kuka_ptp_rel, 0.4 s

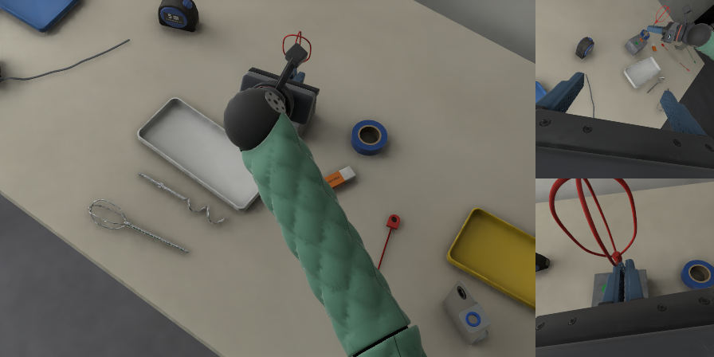R joints 80 43 -77 102 -141 63 58, 960 -162 125, 81 11 -57, 14 -99 0, 4. L joints 58 49 -26 99 -79 78 -7, 835 299 270, 33 -78 -52, -79 -53 30, 110. Torso joints 551. Camera 332 -459 1070, 41 23 -88, 50 -87 1

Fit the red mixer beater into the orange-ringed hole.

R: PTP_REL {A1 -0.52, A2 -0.04, A3 -0.08, A4 -0.06, A5 -0.56, A6 -0.30, A7 0.22}
R: GRIP(0.0)
